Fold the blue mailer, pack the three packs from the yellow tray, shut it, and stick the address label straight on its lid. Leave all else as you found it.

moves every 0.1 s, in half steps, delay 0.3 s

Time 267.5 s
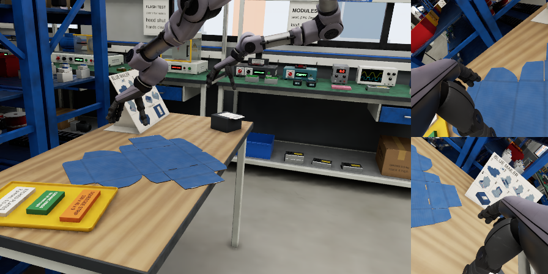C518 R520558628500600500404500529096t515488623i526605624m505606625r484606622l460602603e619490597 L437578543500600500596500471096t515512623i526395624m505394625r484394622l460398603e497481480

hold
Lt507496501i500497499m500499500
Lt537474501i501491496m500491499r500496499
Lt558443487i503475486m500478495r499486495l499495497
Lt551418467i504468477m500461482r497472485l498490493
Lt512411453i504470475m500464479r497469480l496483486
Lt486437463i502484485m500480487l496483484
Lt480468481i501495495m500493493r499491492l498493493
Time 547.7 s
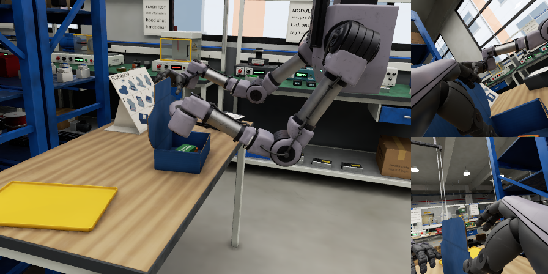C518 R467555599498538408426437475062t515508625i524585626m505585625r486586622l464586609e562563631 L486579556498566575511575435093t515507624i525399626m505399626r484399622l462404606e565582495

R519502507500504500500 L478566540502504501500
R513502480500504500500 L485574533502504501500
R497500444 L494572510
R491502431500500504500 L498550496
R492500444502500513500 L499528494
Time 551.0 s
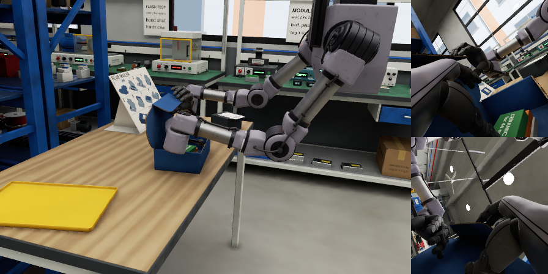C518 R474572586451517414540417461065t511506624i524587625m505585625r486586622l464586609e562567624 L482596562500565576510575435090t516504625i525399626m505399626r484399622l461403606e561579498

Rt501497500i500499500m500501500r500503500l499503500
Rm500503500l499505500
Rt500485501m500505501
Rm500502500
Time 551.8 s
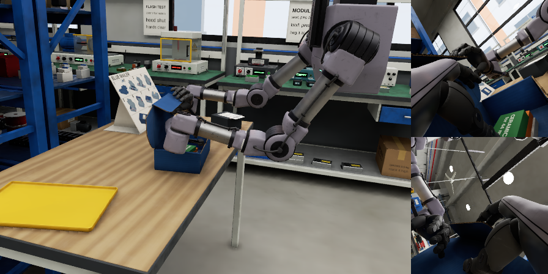C518 R474573586452518414540417461064t515508625i524588625m505586625r486585622l464586609e562566623 L482596563500565576510575435091t515505625i525399626m505399626r484399622l461403606e561579498

Ri500495501 Lt493527488
Ri499495501
R502498497501500498500t500498500i500497501m500502500r500503500l499503500 Lt493526489
R507474497499500490500t500494500i500501500m500506500r499507500 Lt493526489
R511452497498500480500t500491500i501506500m500509500r499509500l499505499
R509450496496500472500t500489500i501511500m500511500r499511500l498508497
R504464498495500466500t500490500i501511500m500510500r499510500l498509496
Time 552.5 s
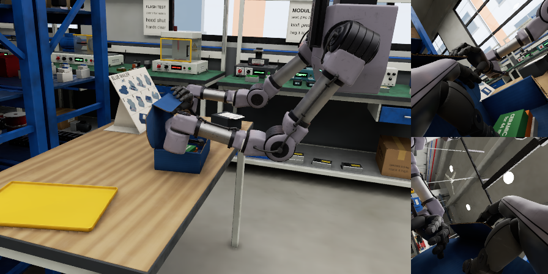C518 R474572586452519414539417460065t515507625i524587626m505587625r486587622l463588609e562567624 L482596562500565576510575435090t516504625i525399626m505399626r484399622l461403606e561579498

R498474499494500464500i501511499
R500480504493500465500i500504500
R502486527495500474500i500499500
R509492555496500483500
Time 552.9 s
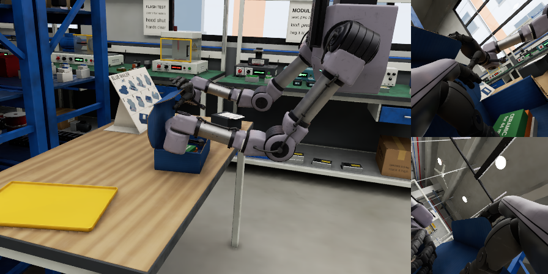C518 R476563586457526414519409463091t515494625i525600626m505599625r484600622l462595607e567570625 L482596562500565576510575435090t515504625i525399626m505399626r484399622l461403606e561579498

R512496580
R514500588
R509500557500500500500
R505502519
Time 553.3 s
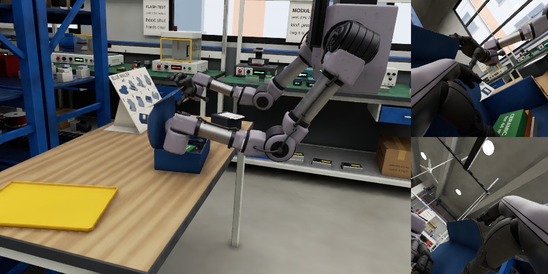C518 R476560594462531413503406466091t515493625i525597627m505601625r484601622l462595607e569569630 L482596562500565576510575435090t515504625i525399626m505399626r484399622l461403606e561579498

hold
R502502497
hold
hold
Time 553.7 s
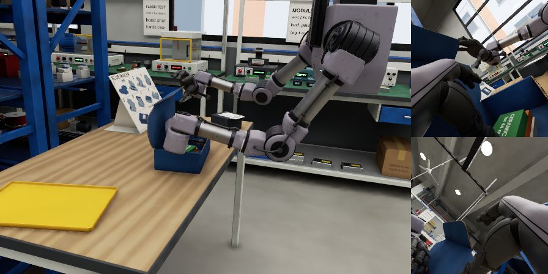C518 R478560605462530413503406466091t515493625i525596627m505601625r484601622l462595607e570565637 L482596562500566576510575435090t515504625i525399626m505399626r484399622l461403606e561579498

R504502498
R505504496
hold
hold
hold
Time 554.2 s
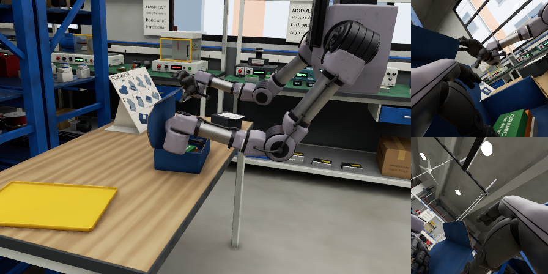C518 R478560605462531413503406466091t515493625i525596627m505601625r484601622l462595607e570565637 L482596562500565576510575435090t515504625i525399626m505399626r484399622l461403606e561579498

R499514513504504474500
R493526526510508450500
R492530533512508439500 Lt494527489
R488528530512508439500
R487528529513508440500
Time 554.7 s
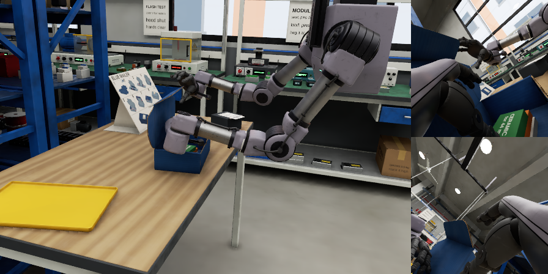C518 R478561605464534413496407465091t515493625i525596627m505601625r484601622l462595607e571566638 L482596562500566576510575435090t515504625i525399626m505399626r484399622l461403606e561579498

R488526528513506440500
R489526526512506439500
R488526523512508439500
R490528524513508440500
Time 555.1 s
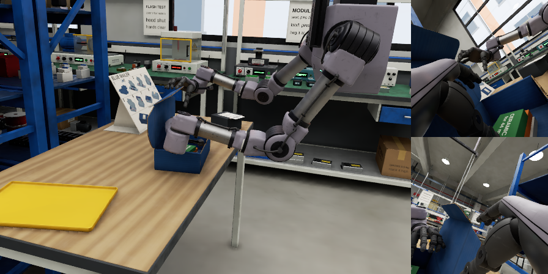C518 R476568613480555419454422458091t515493625i525596627m505601625r484601622l462595607e572564640 L482596562500566576510575435090t515504625i525399626m505399626r484399622l461403606e561579498

R492530525513506440500
R494530525513506440500
R497530524511506444500
R499520513508504465500
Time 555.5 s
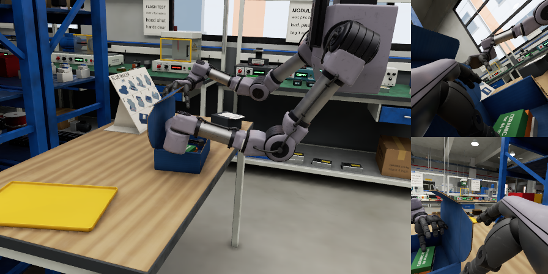C518 R474574619504566425423454456091t515493625i525596627m505601625r484601622l462595607e565560639 L482596562500566576510575435090t515504625i525399626m505399626r484399622l461403606e561579498

hold
hold
hold
R506502471
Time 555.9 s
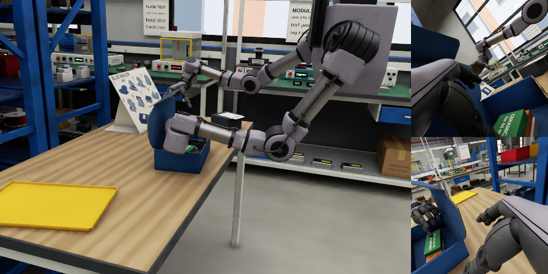C518 R474580624526565428410489458091t515493625i525596627m505601625r484601622l462595607e556553636 L482596562500566576510575435091t516505625i525399626m505399626r484399622l461403606e561579498

R512502446
R525502445
R535500463499500502500
R548500475
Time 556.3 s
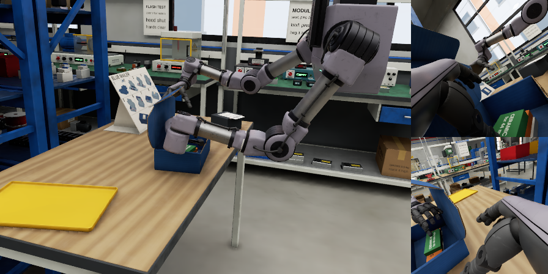C518 R474580622526565429410490457091t515493625i525596627m505601625r484601622l462595607e557554635 L482596563500565576510575435091t516505625i525399626m505399626r484399622l461403606e561579498

R557502479498502499500
R553502474493512493500i501506498
R541502467485522486500i501506498 Lt494526489
R533500462482528484500i501506497
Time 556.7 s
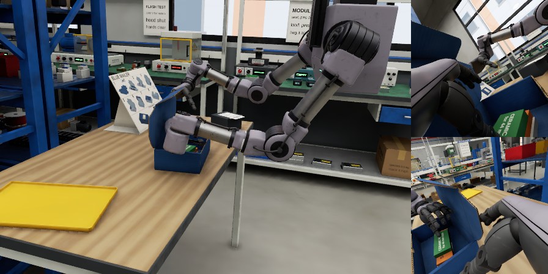C518 R480580613526566429410489457091t515493625i525597627m505601625r484601622l462595607e566564634 L482596562500565576510575435090t515505625i525399626m505399626r484399622l461403606e561579498

R529500457483530485500i501506497
R525500455483530485500i501506497 Ll499497499
R520498451483530485500i501507496
R511500448481530489500i501509495 Ll500499499
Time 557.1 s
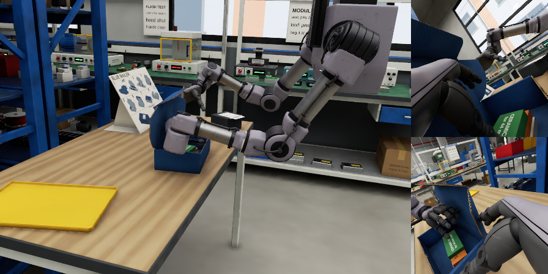C518 R489579607519558421404494472092t515493625i525600626m505601625r484601622l462595607e581573635 L482596562500565576509575435090t515505625i525399626m505399626r484399622l461403606e561579498

R501500449479528492500
R493502451475528494500
R485502451474528496500i500501500 Lt495525490
R479502454475524499500i500498501 Ll500500501
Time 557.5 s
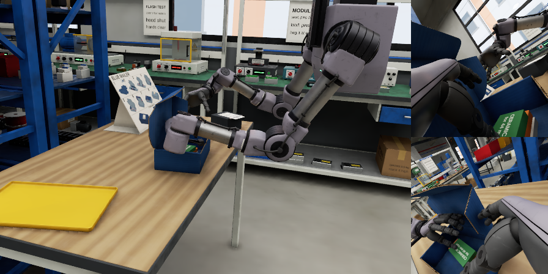C518 R493579597505547412400502495095t515493625i526605624m505601625r484601622l462596606e593580630 L482596562500566576510575435091t515505625i525399626m505399626r484399622l461401605e561579498

R472504457474522500500i500496502 Lt495524490
R465506465476518501500i499495503
R461508472477514503500i499495503 Lt495525490
R460510478477510503500i500496502
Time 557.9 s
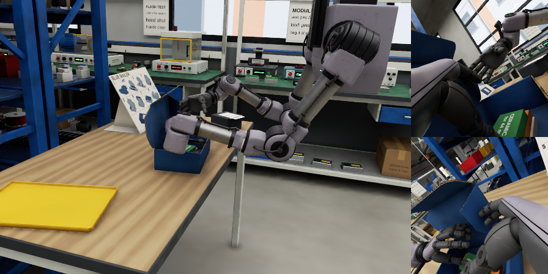C518 R489578588487531406401506515096t515493625i526609622m505601625r484601622l462596606e598586616 L482596562500566575510575435090t515504625i525399626m505399626r484399622l461401604e561579498

R463510484480508502500i500497501
R477508491488506500500
Lt495524491
Rm500502500
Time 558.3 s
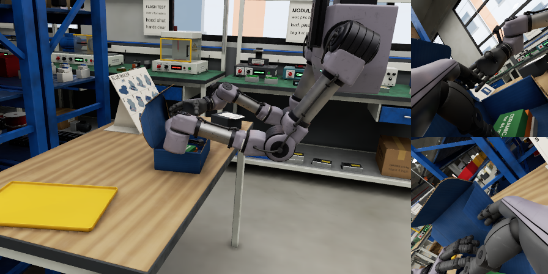C518 R481578582476513404403508525093t515493625i526602625m505600625r484601622l462596606e596587606 L482596562500566575510575435090t515504625i525399626m505399626r484399622l461401605e561579498

hold
Rm500503500
Rm500503499
hold
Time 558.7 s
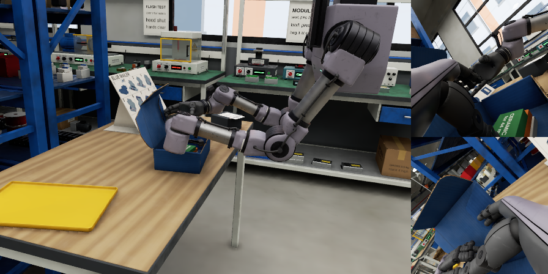C518 R478579581474508404404509527092t515493625i525601626m505600626r484601622l462596606e594587604 L482596562500566575510575435089t515504625i525399626m505399626r484399622l461401605e561579498

Rm500503499 Lt495525490
hold
Rm500504500 Lt495526490
hold
hold
Rm500504499
hold
hold
Lt495526490
hold
hold
Lt496527490
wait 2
R524498510514492499500 Lt495527489
R547492522527486498500
R554492531530482497500
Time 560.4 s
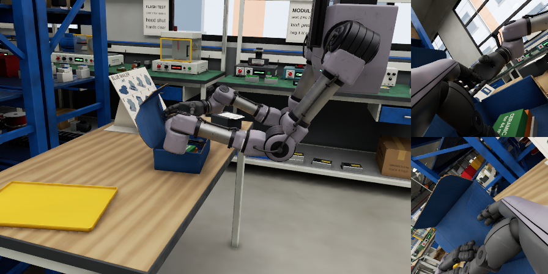C518 R478579581474508404404509527093t515493625i525600626m505601625r484601622l461597606e594587604 L482596562500566575509575435090t515504625i525399626m505399626r484399622l461401605e561579498

R546496533530478497500m500502500
R535498535527476498500i500501500m500498501
R528498538526474500500
R520500540524472503500
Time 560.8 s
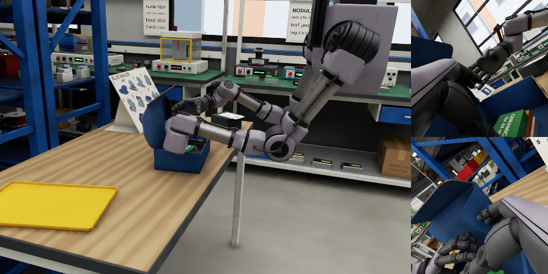C518 R485578585482523404402507520094t515493625i525600626m505604625r484601622l461597606e597587611 L482596562500565576509575435090t515505625i525399626m505399626r484399622l461401605e561579498

R510504541520472505500m500498500 Lt495527489
R503504542518470509500m500499500
R499502544517470510500
R510500548516470512500
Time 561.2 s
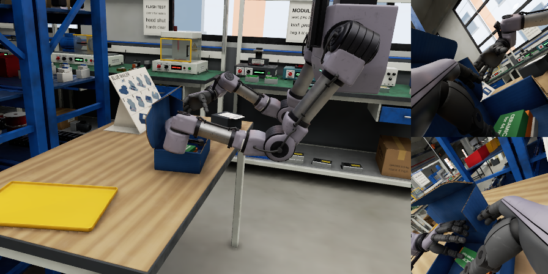C518 R492578593499541409400504503094t515493625i525601626m505602626r484601622l461597606e595583625 L482596562500566576510575435091t515505625i525399626m505399626r484399622l461401605e561579498

R526502549512474512500
R522502532507486507500
hold
hold
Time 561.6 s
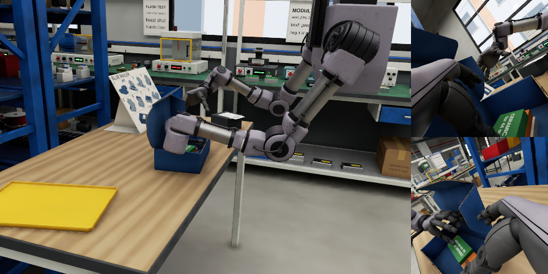C518 R493579603515553417402497481093t515493625i525601626m505601626r484601622l461597606e588576636 L482596562500566575510575435090t516505625i525399626m505399626r484399622l461401605e561579498

hold
R510464469512504519500 L514498466496496483500t495526489
R519428439524510541500 L523474432490490466500
R529432422524510552500 L527454399490488454500
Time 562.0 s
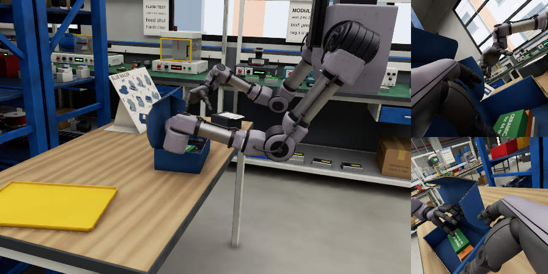C518 R496579608518556419403495475093t515493625i525601626m505601626r484601622l461597606e589573640 L482596562500566575510575435091t516505624i525399626m505399626r484399622l461401605e561579498

R528458423519504556500 L521442386493488446500t502494504
R522482429516496559500 L507446378497488444500t504482509
R520506433514490558500 L494460372501488449500t504480509
R516530432512486557500 L475478368504488451500
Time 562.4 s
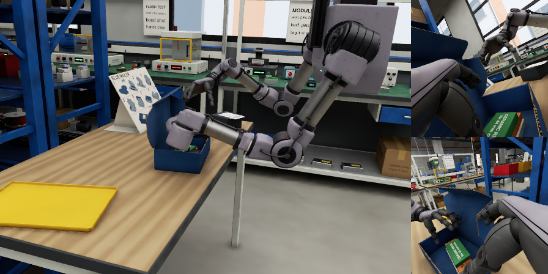C518 R498569598499569428406475478093t515493625i525601626m505601626r484601622l461597606e595578636 L486591550510569572529567432096t511529615i525399626m505399626r484399622l461401605e565582490

R506548436510484556500 L454492376504490455500
R489562437510482556500 L418500400495492462500
R477570439513482555500 L391504429485494467500
R464562448513486543500 L393498465478496475500
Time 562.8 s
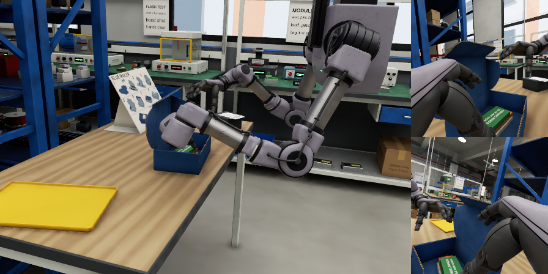C518 R502569583472570435426440468093t515493625i525601626m505601626r484601622l461597606e604587618 L485582522529562573558549435095t515509624i525399626m505399626r484399622l461402605e563578464

R460552462512490531500 L408492493472498481500
R460548466510490525500 L417490505468500483500
R454546467511492523500 L443492509476502490500
R447540468511494521500 L475494506488502497500
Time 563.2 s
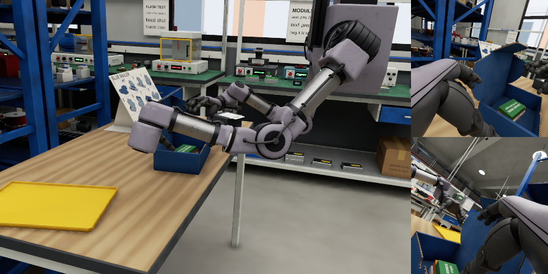C518 R497582570454562436458422454093t515493625i525601626m505601626r484601622l461597606e605589603 L466581506541559570572527436093t515507625i525399626m505399626r484399622l461402605e543563462

R467534477506498513500 L499502502
R491526492502500504500
R499520502
R499516502
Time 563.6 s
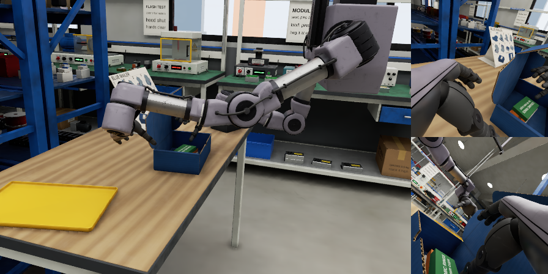C518 R486592563447558438475419446093t515493625i525601626m505601626r484601622l461597606e595588597 L454580506547565560573511432093t515507625i525399626m505399626r484399622l461402605e528547471

R500518500t500496499
R501518498t500493498
R501516498t500491498
Rt501487497
